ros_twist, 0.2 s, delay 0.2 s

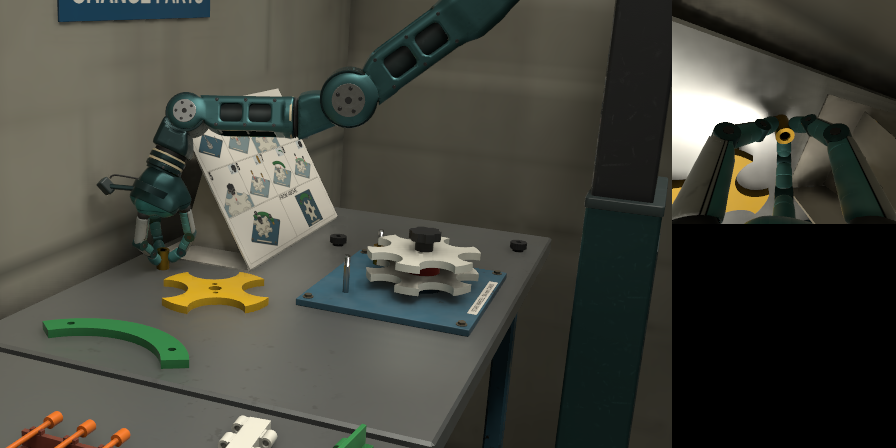R 610 180 29, 11 -23 -97, -22 -95 20, 15, tips 0 -16 152, 13 8 152, -14 8 152. Base. Camera -166 1423 485, 34 -90 -26, -93 -36 5

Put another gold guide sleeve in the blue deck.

twist: {linear: {x: -0.020, y: 0.000, z: 0.075}, angular: {x: 0.00, y: 0.00, z: -0.04}}
gripper: {position: 0.001}
thumb: {thumb_x: 0.000, thumb_y: 0.000, thumb_z: 0.000}
index: {index_x: 0.000, index_y: 0.000, index_z: 0.000}
middle: {middle_x: 0.000, middle_y: 0.000, middle_z: 0.000}
cmd_vel: {linear: {x: 0.000, y: 0.000}, angular: {z: 0.00}}
